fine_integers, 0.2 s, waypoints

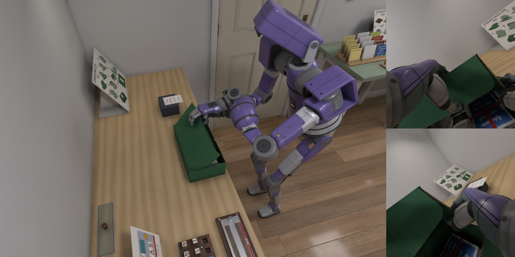R 532 -156 921, 92 33 -23, 36 -93 9, 0, tips 16 39 123, 21 53 125, 4 51 124, -11 51 120. L 525 -51 989, 45 0 -89, -89 0 -45, 66, tips 16 -4 124, 21 -85 125, 4 -85 125, -12 -86 121. Base. Camera 761 786 1820, -17 -68 -71, -96 27 -2
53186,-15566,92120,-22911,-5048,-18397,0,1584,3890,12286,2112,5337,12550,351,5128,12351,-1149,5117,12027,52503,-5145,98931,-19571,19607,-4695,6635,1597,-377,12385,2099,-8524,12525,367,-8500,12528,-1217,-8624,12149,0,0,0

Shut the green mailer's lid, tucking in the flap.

53237,-15154,91668,-22910,-5234,-18111,0,1784,5890,11386,1912,3437,11650,451,4528,12051,-1171,5006,11926,52725,-4994,98838,-19559,19575,-4734,4990,1397,-1077,12484,2095,-8460,12532,366,-8443,12521,-1215,-8627,12145,0,15,1
